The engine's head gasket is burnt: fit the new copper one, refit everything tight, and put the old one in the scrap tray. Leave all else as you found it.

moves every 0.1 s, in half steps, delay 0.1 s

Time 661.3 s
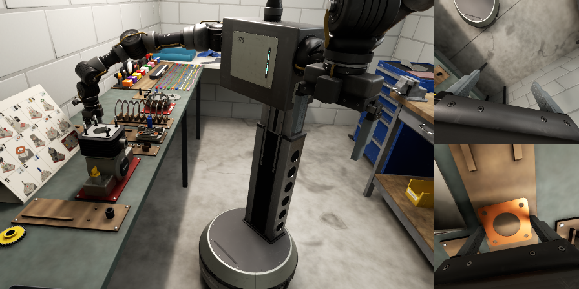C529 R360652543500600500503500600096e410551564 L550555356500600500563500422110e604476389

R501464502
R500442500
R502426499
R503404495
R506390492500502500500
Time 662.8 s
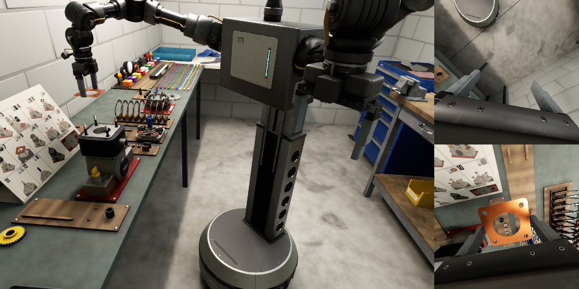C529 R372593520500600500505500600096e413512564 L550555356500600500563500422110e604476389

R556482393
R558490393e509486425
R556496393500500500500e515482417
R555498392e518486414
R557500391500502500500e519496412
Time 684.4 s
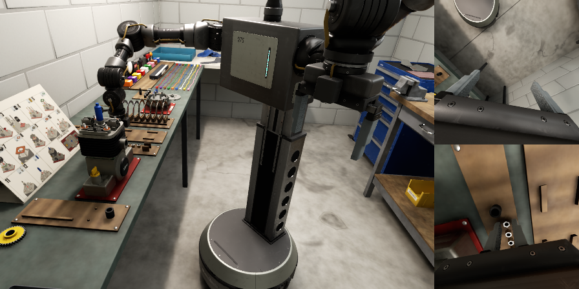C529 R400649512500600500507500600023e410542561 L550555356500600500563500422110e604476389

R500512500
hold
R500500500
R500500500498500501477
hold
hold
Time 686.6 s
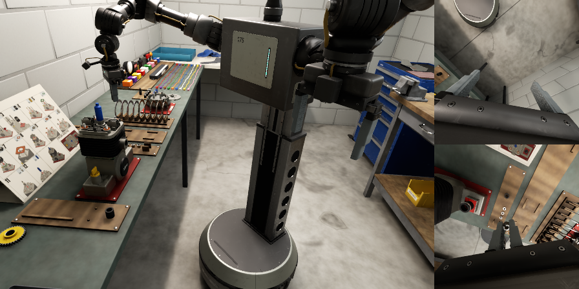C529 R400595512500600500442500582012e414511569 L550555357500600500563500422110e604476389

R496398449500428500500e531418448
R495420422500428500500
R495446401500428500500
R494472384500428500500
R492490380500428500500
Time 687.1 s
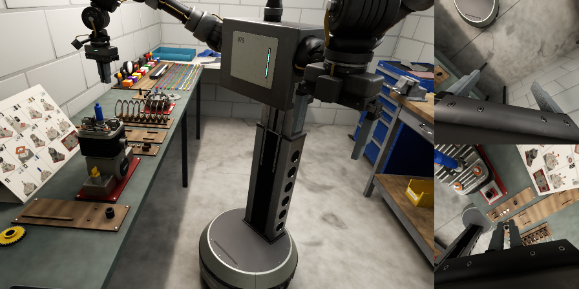C529 R400575495500600500406500533012e421494555 L550555357500600500563500422110e604476389

R494498380500428500500
R494500380500430500500
R494502380498428501500
R493508382498428501500
R492526387499428503500
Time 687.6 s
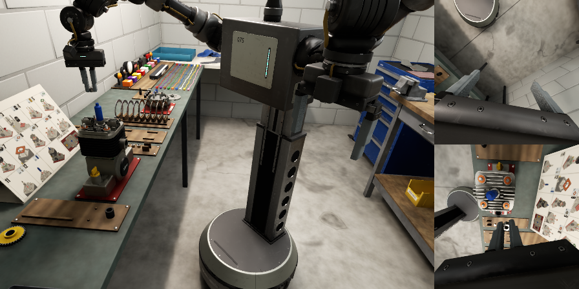C529 R398574462501600500406501467012e432495516 L550555356500600500563500422110e604476389

R492546399499430503500e542572385
R495568428498434501500e523580417
R497580459500444500500e503574457
R496568487500462500500e493550484
R497546497498480501500
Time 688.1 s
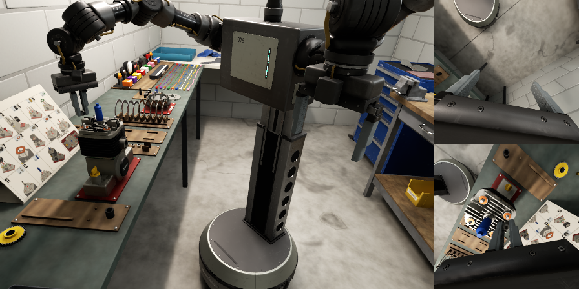C529 R398588446500600501432500427012e438509498 L550556356500600500563500422110e604476389

R498520501
R503508501500498500500
hold
hold
hold
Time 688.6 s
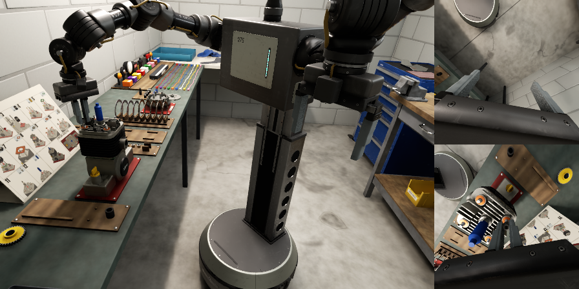C529 R398592446500600500436500423012e437513498 L550555356500600500563500422110e604476389

R499502503
R501504502
R500508500
R500510500
R500514500
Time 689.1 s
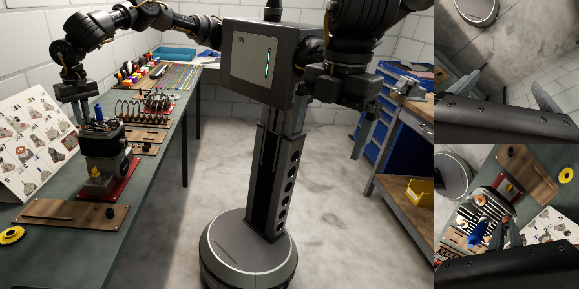C529 R398593446500600500436500423012e437513498 L550555356500600500563500422110e604476389

R500514500
hold
hold
hold
R500502500500548500500
R500502500500596500500
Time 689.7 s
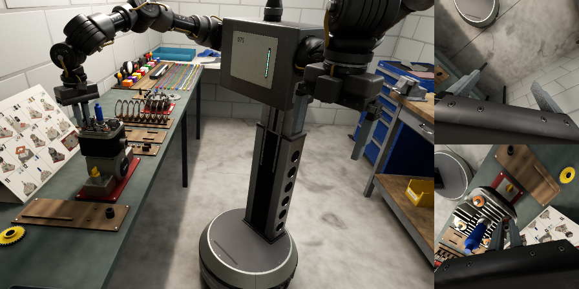C529 R398595446500600500436500423012e437514497 L550555356500600500563500422110e604476389

R500502500500624500500
R500504500500628500500e500520494
R500504500500630500500e496510501
R500504500500628500500e497502503
R500504500500628500500e498504501
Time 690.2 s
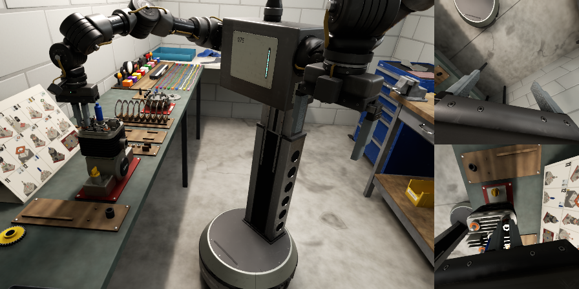C529 R398595446500600500400500507012e437519496 L550555356500600500563500422110e604476389

R500504500500626500500e500500500
R500504500500626500500e500500500
R500504500500628500500e497502503
R500504500500630500500e498504501
R500504500500628500500e500500500
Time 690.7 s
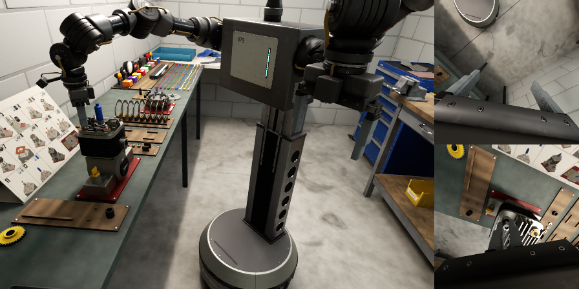C529 R398595446500600500459500591012e437519496 L550555356500600500563500422110e604476389

R500504500500628500500e500500500
R500504500500628500500e500502500
R500504500500628500500e501502497
R500504500500628500500e498504501
R500504500500628500500e501502497
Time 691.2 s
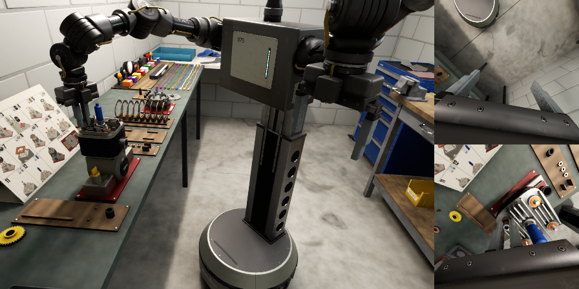C529 R398595446500600500561500579012e437519496 L550555356500600500563500422110e604476389

R500504500499628498500e501502497
R500504500499628498500e500500500
R500504500500626500500e500502500
R500504500500628500500e500502500
R500504500499630498500e500500500
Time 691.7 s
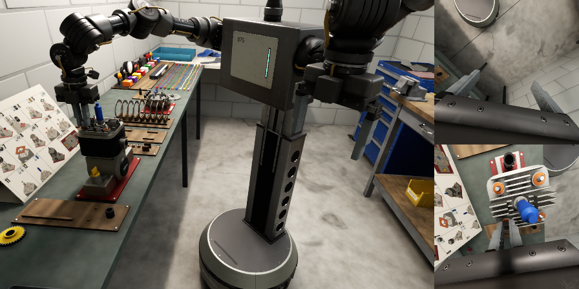C529 R398595446500600500599500484012e437519496 L550555357500600500563500422110e604476389

R500504500499628498500e497500503
R500502500500620500500
R500500500500580500500
R500496500
hold
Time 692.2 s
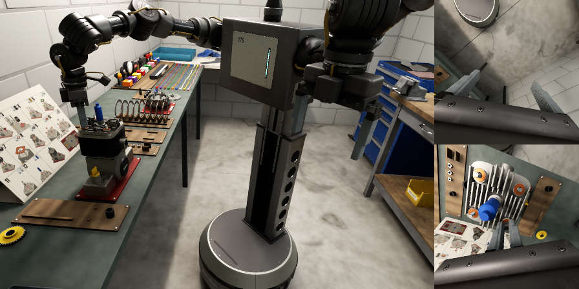C529 R398595446500600500542500409012e437520495 L550555356500600500563500422110e604476389

R500494500
hold
hold
R500496500
R500498500500502500510
R500498500500502500509
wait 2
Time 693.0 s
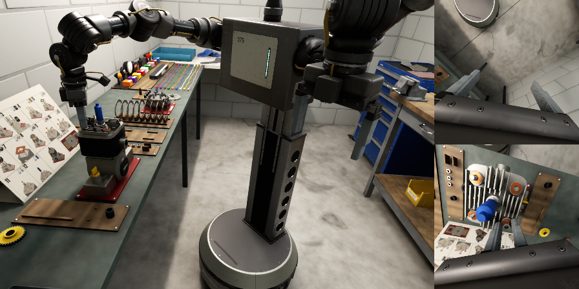C529 R398595446500600500539500408022e438521494 L550555356500600500563500422110e604476389

R501502502500490500500
R501502502500450500500e490484516
R501500502500404500500
R501500502499376498500
R500500500499370498500e499480509
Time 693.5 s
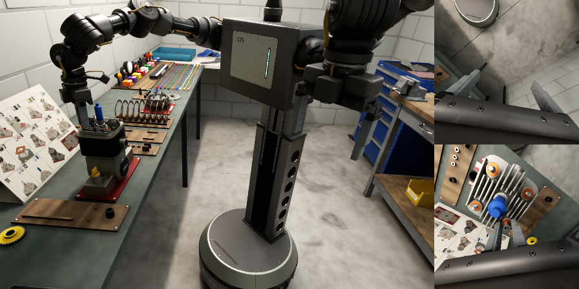C529 R398595446500600500574500432021e437518496 L550555356500600500563500422110e604476389

R500500500500368500500e499490504
R500500500498368501500e497500503
R500500500500370500500e499500503
R500500500500370500500e500500500
R500498500500368500500e503498497
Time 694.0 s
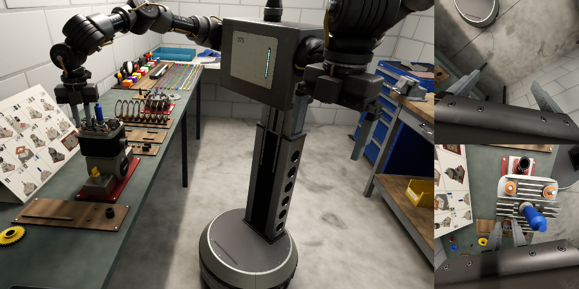C529 R398596446500600500593500536021e436516498 L550555356500600500563500422110e604476389

R500500500500368500500e500502500
R500500500500368500500e502498499
R500500500500368500500e499500503
R500500500500368500500e499500503
R500500500500370500500e500502500
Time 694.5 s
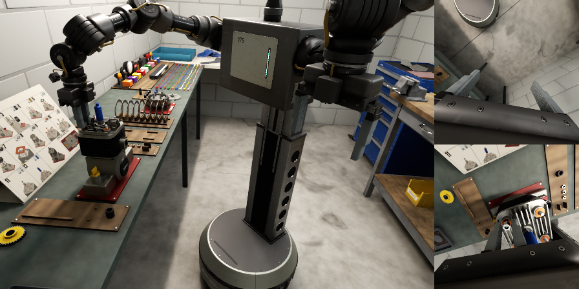C529 R398595446500600500507500600021e437515497 L550555356500600500563500422110e604476389

R500500500500370500500e500502500
R500498500500368500500e499502503
R500500500500368500500e499498503
R500500500500368500500e499500503
R500500500500368500500e499498503
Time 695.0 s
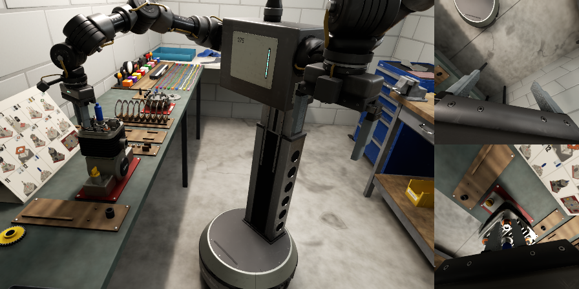C529 R398595446500600500414500551021e437515497 L550555356500600500563500422110e604476389

R501500502500368500500e498502501
R500498500500368500500e498502501
R500500500499372498500e498504501
R500500500499384498500
R501500502500404500479e499492504
